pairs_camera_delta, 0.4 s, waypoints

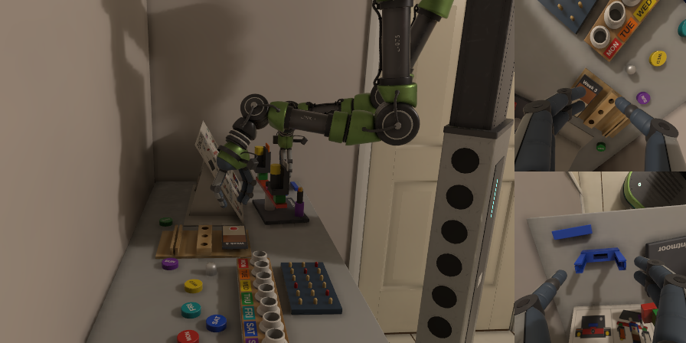R 103 -9 1759, -2 96 28, 10 28 -95, 97, tips 0 -58 146, 12 56 147, -12 56 147. L -62 74 1185, -1 96 29, -79 17 -59, 42, tips 0 30 145, 12 -29 146, -12 -29 147. Base. Camera 578, 2 -96 -28

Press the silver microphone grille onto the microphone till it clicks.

R: position x=+0 y=+0 z=+0 grip=+1 thumb thumb_x=+0 thumb_y=+0 thumb_z=+0 index index_x=+0 index_y=+0 index_z=+0 middle middle_x=+0 middle_y=+0 middle_z=+0 | L: position x=-53 y=+124 z=-42 rotation rx=-0.7 ry=-13.7 rz=-3.7 grip=+1 thumb thumb_x=+0 thumb_y=-1 thumb_z=+0 index index_x=+0 index_y=+0 index_z=+0 middle middle_x=+0 middle_y=+0 middle_z=+0 | base forward=+0 left=+0 turn_left=+0.0
